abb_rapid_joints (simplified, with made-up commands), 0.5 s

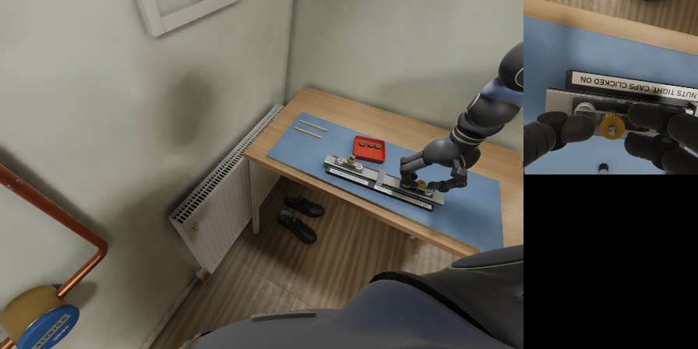R joints 15 116 -33 137 -61 6 75, 389 -574 70, 0 0 -100, 61 79 0, 28, tips 0 -26 159, 15 24 160, -15 24 160. Torso joints 536. Base. Camera 138 -16 606, 60 -17 -78, -26 -96 1
MoveAbsJ [15.1,116.0,-33.0,136.6,-60.7,5.9,75.1], v10, fine, tool0;
g_MoveTo 27.5;
Set_thumb [0.0,-25.8,158.9];
Set_index [15.2,24.3,160.0];
Set_middle [-15.2,24.2,160.2];
Set_torso [535.9];
Set_base [0.0,0.0,0.0];

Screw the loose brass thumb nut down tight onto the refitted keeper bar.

MoveAbsJ [13.9,116.5,-32.3,136.4,-59.9,5.9,21.0], v10, fine, tool0;
g_MoveTo 27.9;
Set_thumb [0.0,-25.7,158.4];
Set_index [15.2,25.0,159.8];
Set_middle [-15.2,24.7,160.1];
